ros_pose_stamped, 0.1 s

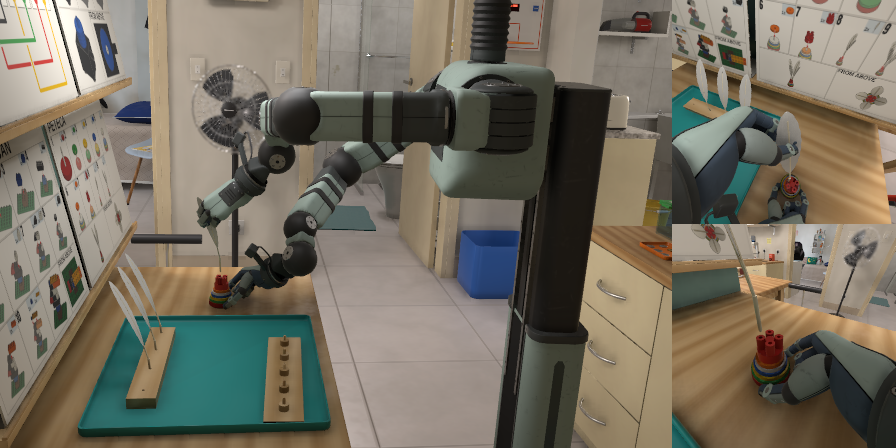R 533 -111 812, 68 19 -70, 27 -96 0, 28, tips 14 11 105, 13 66 105, 6 37 53, -8 36 46. L 563 -73 999, 39 -63 -67, -62 -72 31, 0, tips 12 -35 104, 19 -45 105, 5 -44 105, -8 -37 46. Base. Camera 325 1257 1364, -1 -96 -27, -100 0 4
right_pose: {position: {x: 0.5325, y: -0.1107, z: 0.8118}, orientation: {x: -0.915, y: -0.123, z: -0.381, w: 0.053}}
right_gripper: {position: 0.0285}
right_thumb: {thumb_x: 0.0138, thumb_y: 0.0108, thumb_z: 0.1046}
right_index: {index_x: 0.0132, index_y: 0.0664, index_z: 0.1053}
right_middle: {middle_x: 0.0056, middle_y: 0.0373, middle_z: 0.0532}
right_ring: {ring_x: -0.0085, ring_y: 0.0365, ring_z: 0.0464}
left_pose: {position: {x: 0.5635, y: -0.0728, z: 0.9991}, orientation: {x: 0.875, y: -0.262, z: 0.305, w: 0.268}}
left_gripper: {position: 0.0000}
left_thumb: {thumb_x: 0.0122, thumb_y: -0.0352, thumb_z: 0.1042}
left_index: {index_x: 0.0190, index_y: -0.0449, index_z: 0.1049}
left_middle: {middle_x: 0.0050, middle_y: -0.0445, middle_z: 0.1048}
left_ring: {ring_x: -0.0084, ring_y: -0.0366, ring_z: 0.0464}
base: {forward: 0.0000, left: 0.0000, turn_left: 0.000}

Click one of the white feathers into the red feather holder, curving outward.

right_pose: {position: {x: 0.5325, y: -0.1102, z: 0.8090}, orientation: {x: -0.915, y: -0.124, z: -0.379, w: 0.054}}
right_gripper: {position: 0.0139}
right_thumb: {thumb_x: 0.0122, thumb_y: 0.0224, thumb_z: 0.1035}
right_index: {index_x: 0.0140, index_y: 0.0556, index_z: 0.1044}
right_middle: {middle_x: 0.0056, middle_y: 0.0373, middle_z: 0.0531}
right_ring: {ring_x: -0.0084, ring_y: 0.0365, ring_z: 0.0463}
left_pose: {position: {x: 0.5650, y: -0.0798, z: 0.9936}, orientation: {x: 0.869, y: -0.290, z: 0.309, w: 0.256}}
left_thumb: {thumb_x: 0.0134, thumb_y: -0.0455, thumb_z: 0.1005}
left_index: {index_x: 0.0181, index_y: -0.0397, index_z: 0.1029}
left_middle: {middle_x: 0.0045, middle_y: -0.0395, middle_z: 0.1024}
left_ring: {ring_x: -0.0083, ring_y: -0.0366, ring_z: 0.0465}
